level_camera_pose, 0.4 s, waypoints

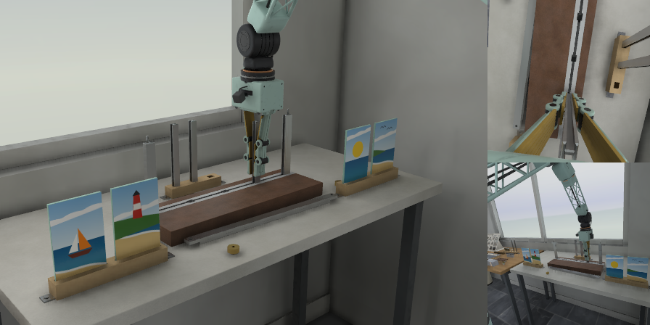R 37 484 1466, 0 100 0, -65 0 76, 13. Base. Camera 567, 0 31 95, 100 -1 0
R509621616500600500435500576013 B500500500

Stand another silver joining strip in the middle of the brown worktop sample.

R509621616500600500435500576040
